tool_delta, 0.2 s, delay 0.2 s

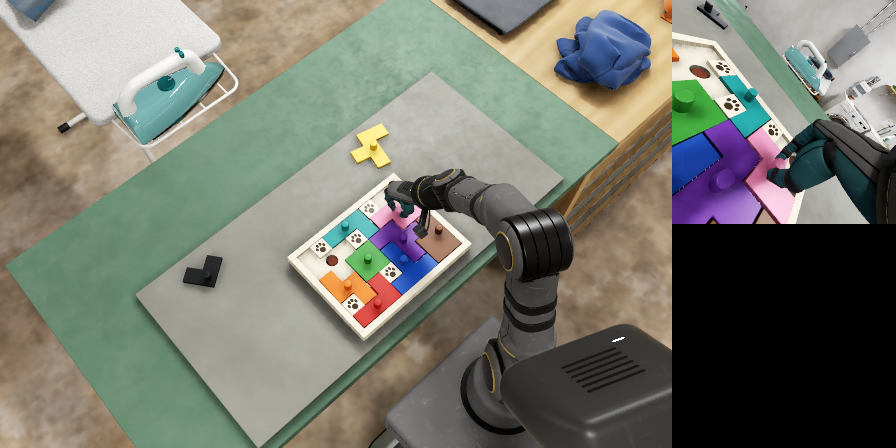R 91 1262 690, 0 100 1, -74 -1 67, 5, tips 13 27 104, 13 50 105, 5 38 53. Base. Camera 1323, -3 89 46, 100 3 0

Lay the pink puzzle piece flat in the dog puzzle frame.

R501499504500500501503t500498500i500502500m500500500 B500500500
